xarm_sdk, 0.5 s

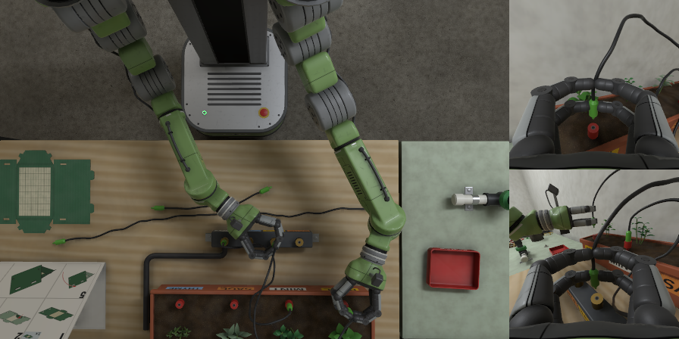R 605 165 131, 64 77 2, 77 -63 -7, 0, tips 18 -8 130, 18 6 130, -18 11 128, -18 -12 129. L 759 335 187, 94 -35 0, -35 -94 1, 0, tips 18 7 130, 18 -7 130, -18 -12 129, -18 11 128. Base. Camera 420 132 1183, -2 -2 -100, 0 100 -2
right.set_servo_cartesian([604.5, 165.3, 131.0, -78.2, -85.7, -51.2])
right.set_gripper_position(0)
right.move_thumb(17.6, -7.6, 129.6)
right.move_index(18.4, 6.2, 129.8)
right.move_middle(-18.4, 11.1, 128.2)
right.move_ring(-18.4, -11.9, 129.1)
left.set_servo_cartesian([758.6, 335.2, 187.3, 101.9, -89.6, 57.7])
left.set_gripper_position(0)
left.move_thumb(18.5, 7.1, 129.9)
left.move_index(18.4, -7.1, 129.8)
left.move_middle(-18.4, -11.7, 128.9)
left.move_ring(-18.4, 11.1, 128.5)
base.move(0.0, 0.0, 0.0)

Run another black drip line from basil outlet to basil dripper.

right.set_servo_cartesian([604.6, 165.2, 121.0, -80.5, -85.9, -49.3])
right.move_thumb(18.1, 9.0, 117.0)
right.move_index(18.4, -19.6, 108.9)
right.move_middle(-18.4, -12.1, 111.5)
right.move_ring(-18.4, 13.0, 111.1)
left.set_servo_cartesian([758.7, 334.3, 177.1, 112.5, -89.8, 47.3])
left.move_thumb(18.4, -9.6, 117.1)
left.move_index(18.4, 18.6, 109.9)
left.move_middle(-18.4, 12.4, 111.2)
left.move_ring(-18.4, -12.1, 111.6)
base.move(-0.2, 0.0, 0.0)
